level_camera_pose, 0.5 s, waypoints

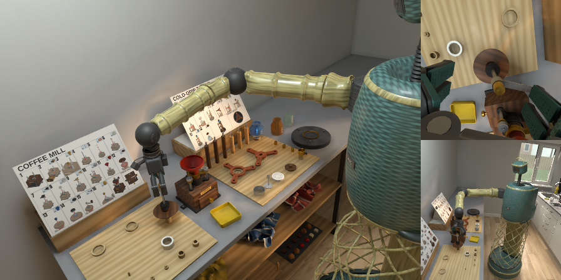R -283 760 938, -1 100 1, -22 -1 98, 112. Base. Camera 968, -6 52 85, 99 11 0
R429690484499600501478499598112 B500500500

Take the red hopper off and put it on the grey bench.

R429687484499600501483499598112
